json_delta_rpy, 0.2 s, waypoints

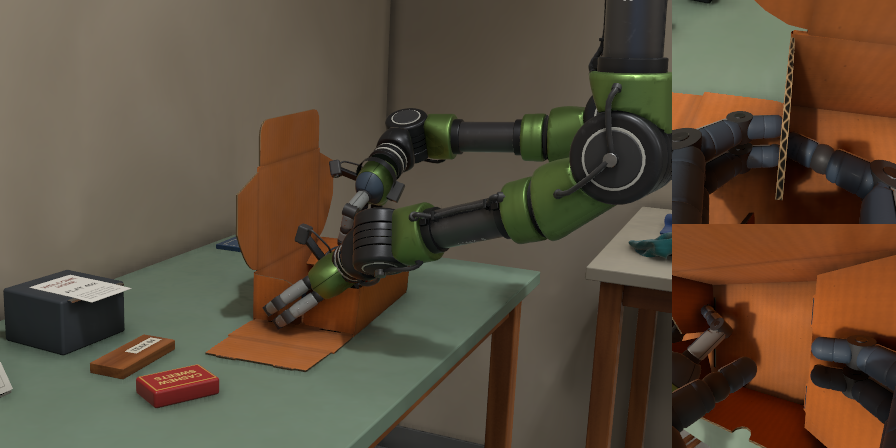R 500 -50 83, 27 43 -86, 16 -90 -40, 38, tips 0 -28 130, 12 27 131, -12 26 131. L 538 116 14, 77 8 -63, 8 -100 -4, 0, tips 0 7 128, 12 -8 132, -12 -7 129. Base. Camera -48 1309 455, 37 -90 -22, -92 -39 3

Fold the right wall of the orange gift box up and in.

{"right": {"position": {"x": 1.5, "y": -76.7, "z": 45.7}, "rotation": {"roll": -0.3, "pitch": -0.1, "yaw": -0.2}, "grip": 0.18, "thumb": {"thumb_x": 0.0, "thumb_y": 10.8, "thumb_z": -4.1}, "index": {"index_x": 0.0, "index_y": -8.3, "index_z": -2.6}, "middle": {"middle_x": 0.0, "middle_y": -8.1, "middle_z": -2.7}}, "left": {"position": {"x": 0.1, "y": -0.3, "z": -1.8}, "rotation": {"roll": -0.2, "pitch": -0.1, "yaw": -0.3}, "thumb": {"thumb_x": 0.0, "thumb_y": -8.9, "thumb_z": -5.4}, "index": {"index_x": 0.0, "index_y": 7.7, "index_z": -4.9}, "middle": {"middle_x": 0.0, "middle_y": 10.0, "middle_z": -6.0}}, "base": {"forward": -0.8, "left": -0.3, "turn_left": 0.0}}
